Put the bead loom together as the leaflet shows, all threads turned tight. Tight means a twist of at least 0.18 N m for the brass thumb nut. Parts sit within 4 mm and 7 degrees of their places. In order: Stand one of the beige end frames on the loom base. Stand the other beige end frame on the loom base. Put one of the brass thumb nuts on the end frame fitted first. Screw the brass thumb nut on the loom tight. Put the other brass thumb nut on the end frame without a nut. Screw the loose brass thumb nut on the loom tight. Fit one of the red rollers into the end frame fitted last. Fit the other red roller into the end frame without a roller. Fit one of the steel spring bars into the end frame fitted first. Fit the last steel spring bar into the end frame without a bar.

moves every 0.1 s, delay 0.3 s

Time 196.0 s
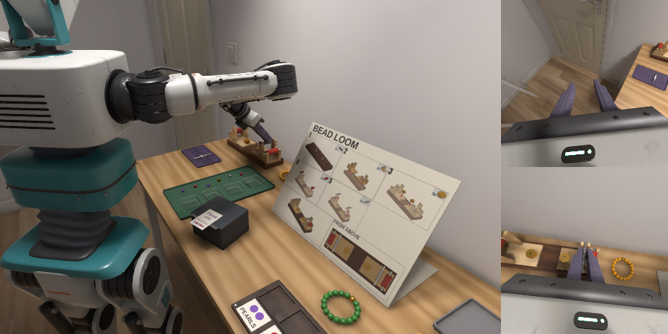C528 R512618532553577536555501417014e514542449 L337566552524571566594500466046e256528470

R500490500
R500486500
R500486500
R500488500
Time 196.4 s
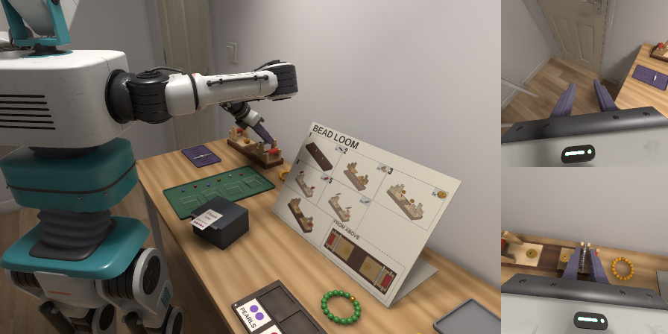C528 R512618532553577536555501417021e514542448 L337566552524571566594500466046e256528470

R500493500
R500497500
hold
hold
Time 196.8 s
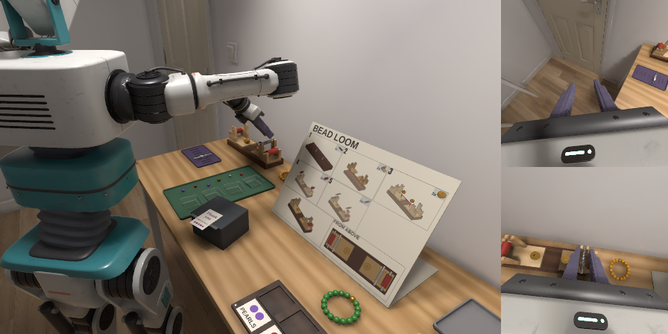C528 R512612532553577536555501417021e515540447 L337566552524571566594500466046e256528470

hold
R496497500
R489493501500500499500
R478490502e493493514
R468490503500501499503
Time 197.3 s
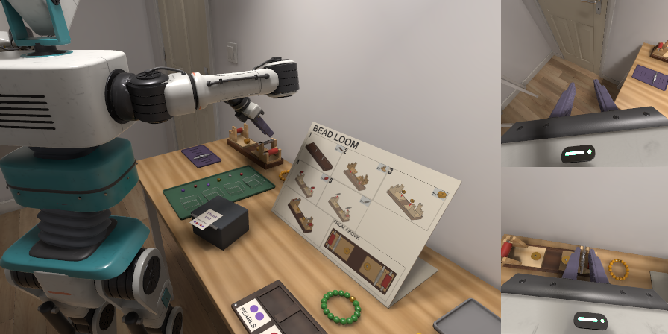C528 R512611532553577536555501417021e515540447 L337566552524571566594500466046e256528470

R458493504501501499500
R451499505501500499500
R448504505501500498500
R447508504
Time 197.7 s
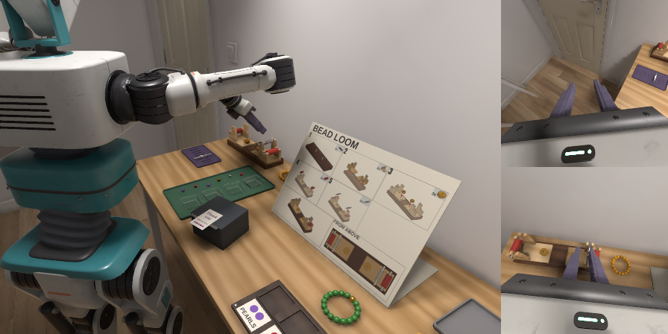C528 R503607533554576536555500416021e512538453 L337566552524571566594500466046e257528470

R446511505e466505538
R447513505500501500500
R447514505
R448517505
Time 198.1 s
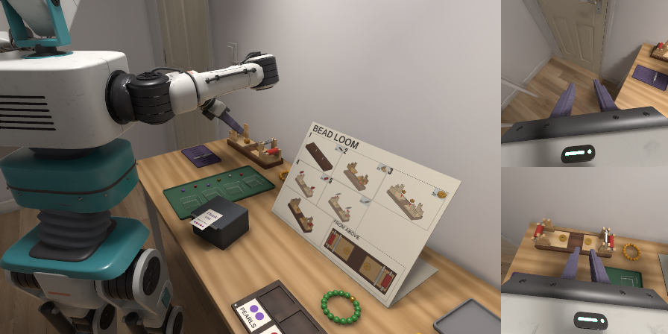C528 R480609535556574537555500416024e502539468 L337566552524571566594500466046e257528470

R451520506500500501500
R455524506
R462526506499500501500
R472525506
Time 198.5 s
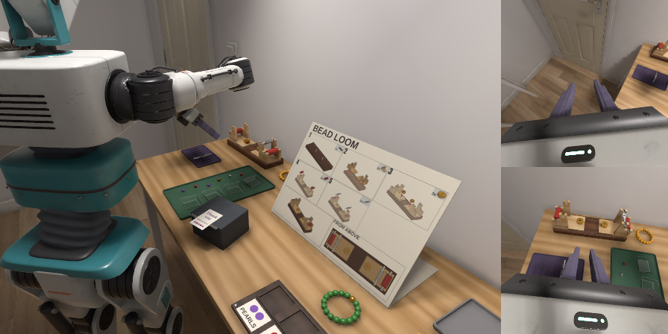C528 R457615537557574536554500416024e484544482 L337566552524571566594500466046e257528470

R483520505
R491514503
R497507502
hold
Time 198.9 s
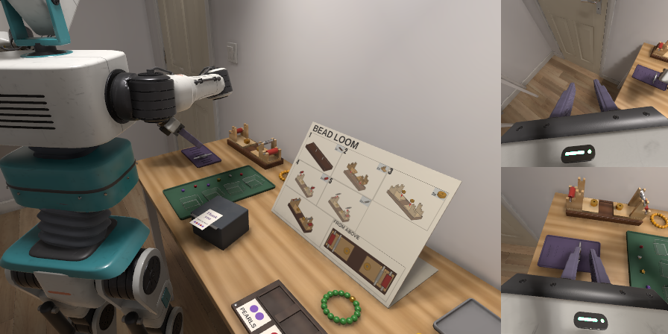C528 R440626539556575534553499415024e468552489 L337566552524571566594500466046e257528470

R500500500
R500500500500500501500
Re502496500
R501500501
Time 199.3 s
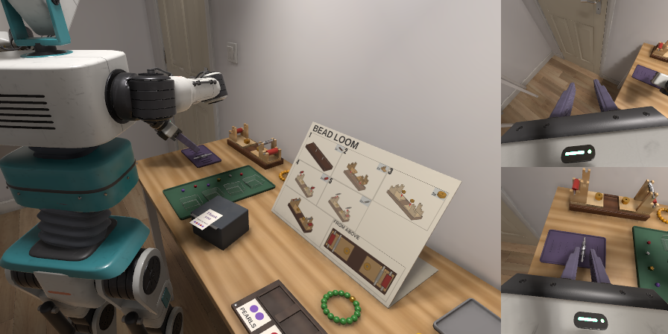C528 R438630540556575535553499415024e466555489 L337566552524571566594500466046e256528470

R501502502
R502504504
R504506505
R507509507
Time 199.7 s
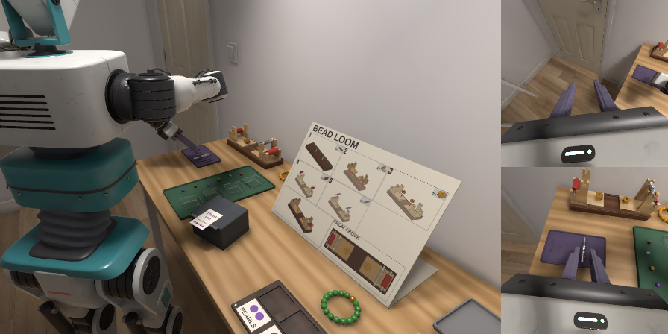C528 R438630540555576535553500415024e466554490 L337566552524571566594500466046e256528470

R510513508501499501500
R510514508
R510513507500500500500
R507510505
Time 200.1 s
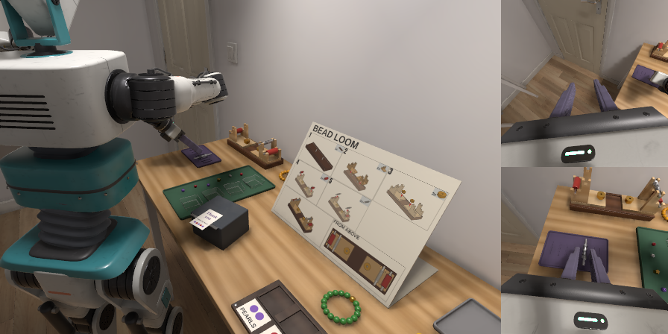C528 R441634543555576535554500416024e467556489 L337566552524571566594500466046e256528470

R504506503
hold
R501501500
R500500500500500500476
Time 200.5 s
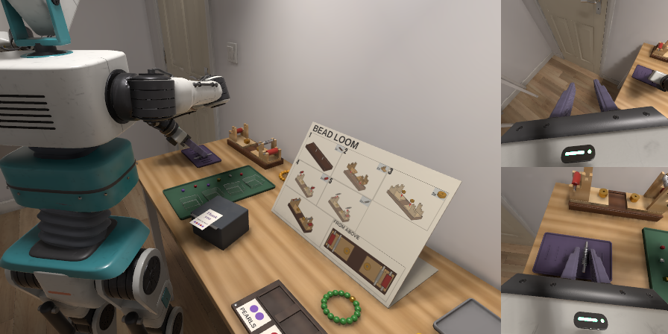C528 R444639546555576535554500416024e467558488 L337566552524571566594500466046e256528470

R500500500
hold
hold
hold
hold
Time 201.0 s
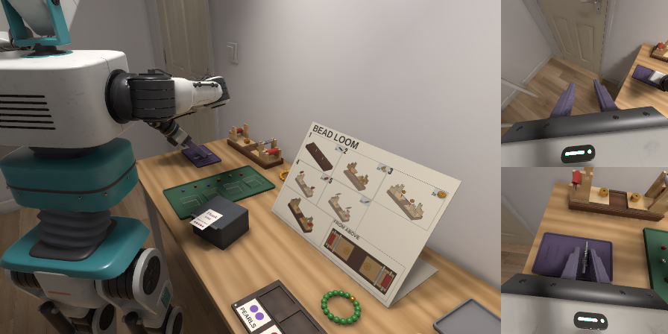C528 R444639546555576535554500416024e467558488 L337566552524571566594500466046e256528470

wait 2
R500496500
R501491500
R502482502
R504474504
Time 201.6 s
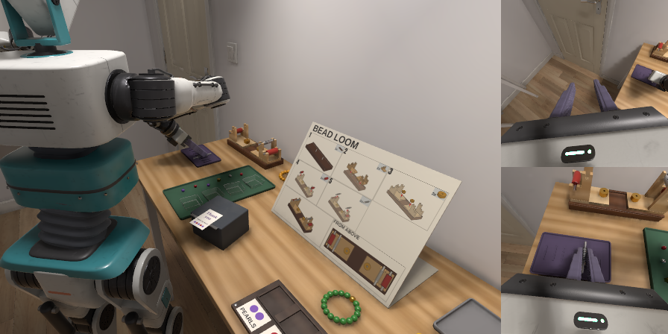C528 R444639546555576535554500416011e467558488 L337566552524571566594500466046e256528470

R510466507
R515462511500500499500
R523462517
R528464521501500499500
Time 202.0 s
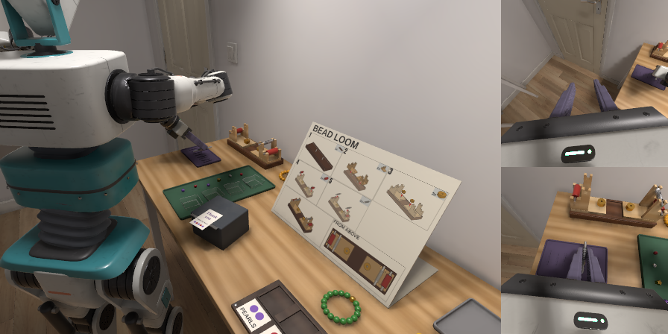C528 R446629547555576535554500416011e470554488 L337566552524571566594500466046e256528470

R533469525
R536474527500499499500
R538479529500499500500
R538485530
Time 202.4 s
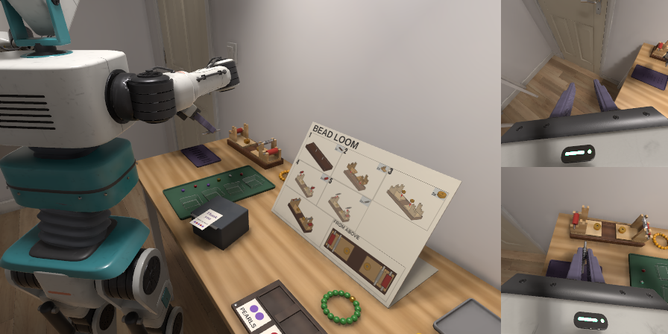C528 R456613555556575536554500416011e476545487 L337566552524571566594500466046e256528470

R536496528e502498499
R532507524500499500500e500503500
R524515519e496508502
R517518513
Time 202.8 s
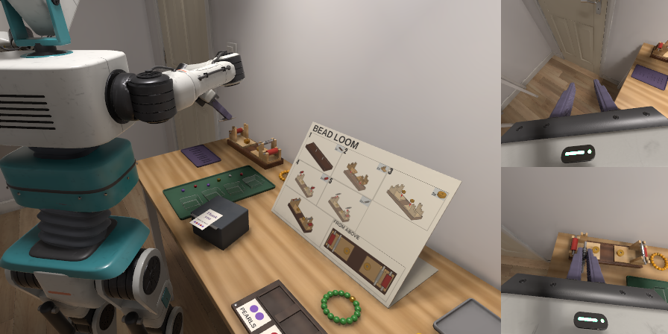C528 R473605568555575536554500416011e480541485 L337566552524571566594500466046e256528470

R509516507
R503512503
hold
R499502500
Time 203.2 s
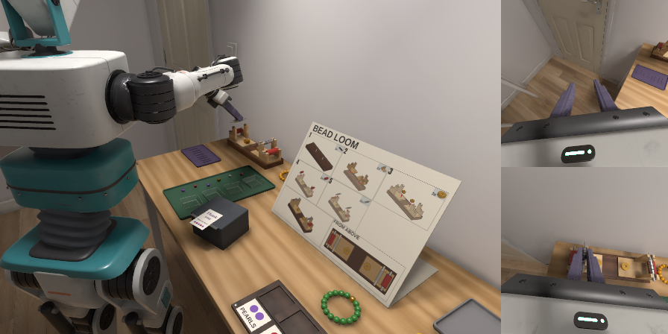C528 R483611576555575536555500416011e478543486 L337566552524571566594500466046e256528470

hold
hold
R501501500
R501503500
R501505500
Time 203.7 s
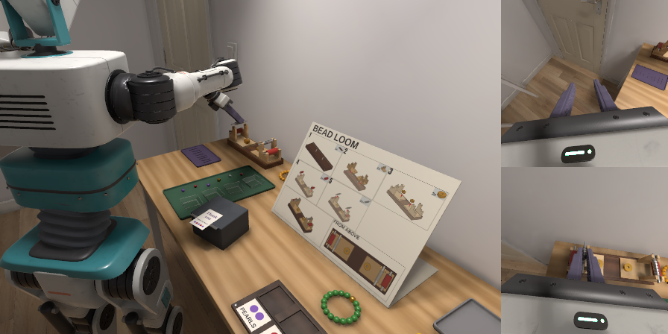C528 R483614576555575536555500416011e478545486 L337566552524571566594500466046e256528470

R501506500
R501507500
R501507500
R500506500500500501500
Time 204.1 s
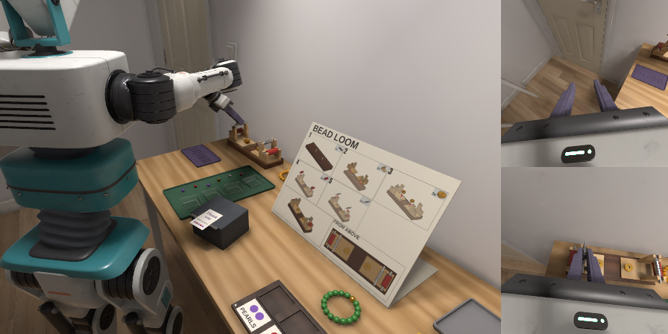C528 R483615576555575536555500416011e477546486 L337566552524571566594500466046e256528470

R500503500
R500501500
hold
hold
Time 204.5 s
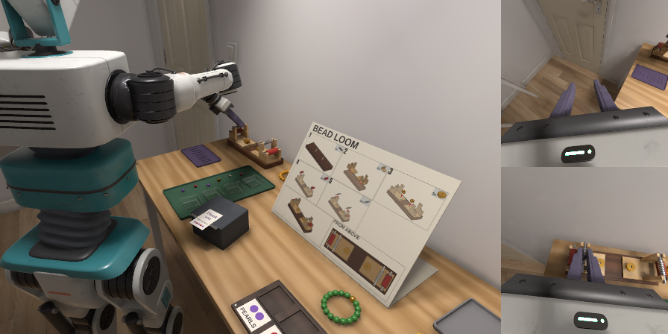C528 R484618576554576536555500416011e477547486 L337566552524571566594500466046e256528470

R500500500500500500510
hold
hold
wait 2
R500496499
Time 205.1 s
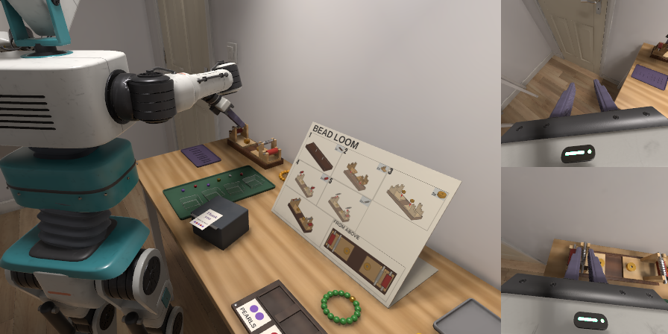C528 R484618576554576536555500416021e477547486 L337566552524571566594500466046e256528470

R500491499500499499508
R499483497500496499500
R497476493500492500506
R495468489501489500500
R494465484501486499505
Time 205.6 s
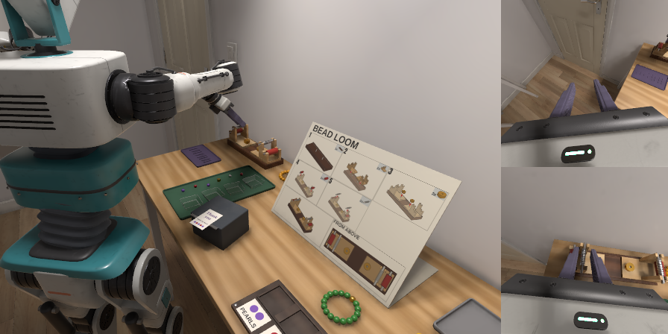C528 R484616576555575536555500417029e478546486 L337566552524571566594500466046e256528470

R492464480500483499500
R490464477500482500505
R489465475500482500500
R489466473500481499500e527484467
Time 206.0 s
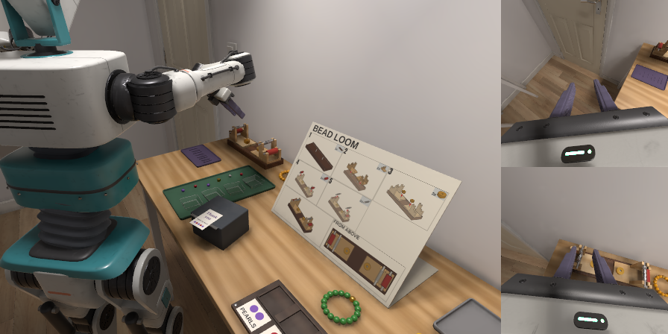C528 R482603571549574546568500427040e490539479 L337566552524571566594500466046e256528470

R488467473501481499500e525485465
R488467472501482500500
R488467472500482500500
R488468471500481500500
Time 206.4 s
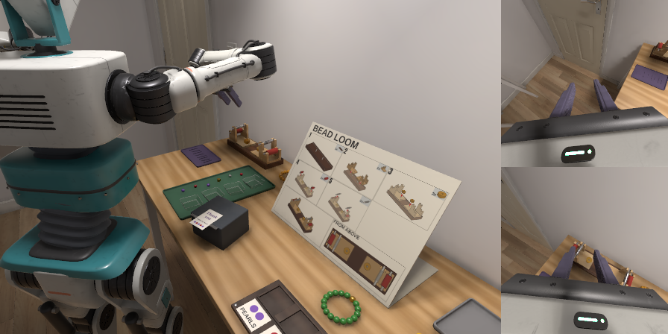C528 R477588560535573559586500449045e503531465 L337566552524571566594500466046e256528470

R487473470500481500500
R487477470501482500500
R488484473501484500500
R490492477500486500500
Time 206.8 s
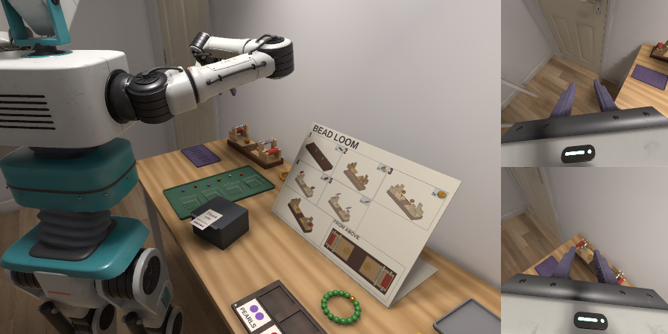C528 R472573547517572567597500475045e513528449 L337566552524571566594500466046e256528470

R493498484500490500500
R496501491500494501500
R498502496
hold
